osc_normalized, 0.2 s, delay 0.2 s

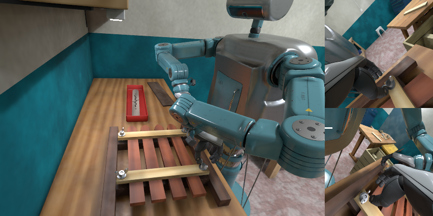R 341 84 116, 1 -1 -100, -18 98 -1, 37, tips 15 21 124, 21 73 125, 4 72 125. L 328 257 86, 0 0 -100, 100 -3 0, 37, tips 15 -21 124, 21 -72 125, 4 -72 125. Base. Camera 614 654 520, -24 -85 -47, -97 23 8

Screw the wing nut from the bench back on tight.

[-0.016, -0.022, 0.005, -0.003, -0.001, 0.551, 0.23, 0.000, 0.000, 0.000, 0.000, 0.000, 0.000, 0.000, 0.000, 0.000, 0.000, 0.000, 0.000, 0.000, 0.000, 0.000, 0.54, 0.000, 0.000, 0.000, 0.000, 0.000, 0.000, 0.000, 0.000, 0.000, 0.000, 0.000, 0.000]
